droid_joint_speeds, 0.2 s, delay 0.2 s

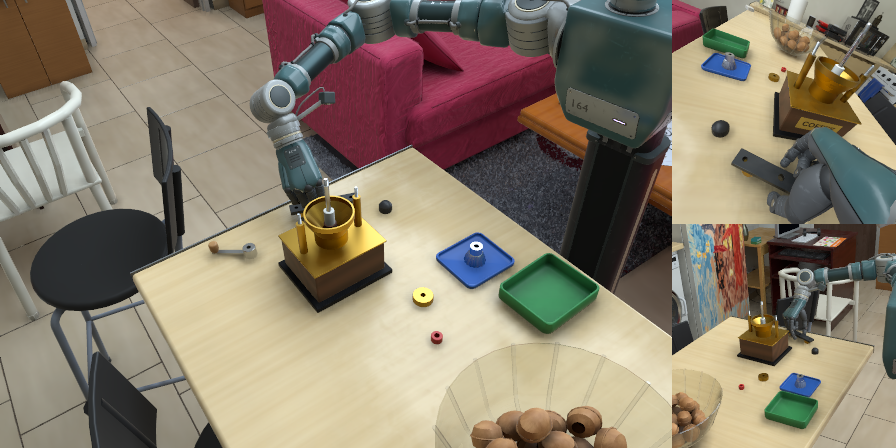R joints 69 74 -79 86 124 -68 -56, 478 -322 22, -22 12 -97, 48 88 0, 21, tips 15 22 124, 15 72 126, 6 43 73, -10 39 63, -21 39 58. Torso joints 674. Camera 1013 424 796, -45 -59 -67, -76 65 -7

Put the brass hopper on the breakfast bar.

[0.07, 0.03, 0.05, 0.04, -0.02, -0.09, 0.09, 0.77, 0.000, -0.007, 0.000, 0.000, 0.009, 0.000, 0.000, 0.000, 0.000, 0.000, 0.005, 0.004, 0.000, 0.000, 0.000, 0.000]
